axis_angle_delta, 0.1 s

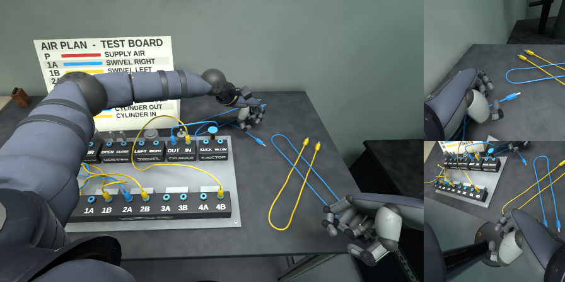R 297 -113 154, -76 34 -55, 64 56 -53, 13, tips 17 27 107, 18 67 107, 6 43 75, -10 40 66, -21 39 59. L 623 124 33, -15 -34 -93, -92 40 0, 13, tips 18 -27 106, 17 -67 108, 6 -43 74, -10 -40 66, -21 -39 60. Base. Head 26 49. Camera 120 34 526, 59 29 -75, 44 -90 0

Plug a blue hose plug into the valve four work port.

right position: 0.0 0.0 0.0; gripper: 1.3; thumb: 0.0 0.0 0.0; middle: 0.0 0.0 0.0; ring: 0.0 0.0 -0.1; little: 0.1 0.0 0.1
left position: -0.4 -0.6 -0.5; gripper: 1.3; thumb: 0.0 0.0 0.0; index: 0.0 0.0 0.0; middle: 0.0 0.0 0.0; ring: 0.0 0.0 0.0; little: 0.1 0.0 0.0
base: 0.0 0.0 0.0
